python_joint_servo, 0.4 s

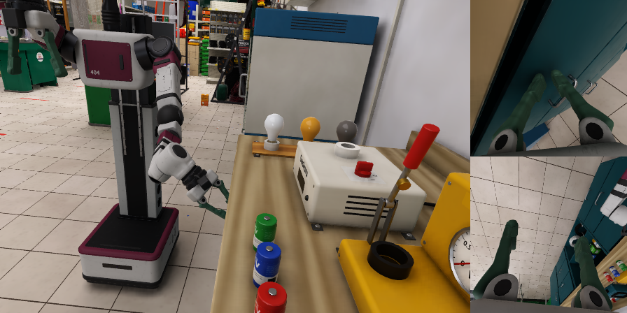R joints 110 2 9 -156 109 -152, 537 47 496, 5 3 -100, 6 100 3, 100. L joints 40 20 33 -34 -69 -124, 538 514 167, 11 77 -63, 74 -48 -46, 12. Torso joints 668. Camera 1170 534 594, -92 -3 -39, -6 100 7
right.servo_j([1.915, 0.031, 0.165, -2.723, 1.898, -2.647])
right.gripper.move(0.100)
left.servo_j([0.706, 0.344, 0.580, -0.587, -1.206, -2.166])
left.gripper.move(0.012)
torso.move(0.668)

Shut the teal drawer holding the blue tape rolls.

right.servo_j([1.920, 0.031, 0.155, -2.722, 1.893, -2.650])
left.servo_j([0.699, 0.331, 0.605, -0.593, -1.228, -2.167])
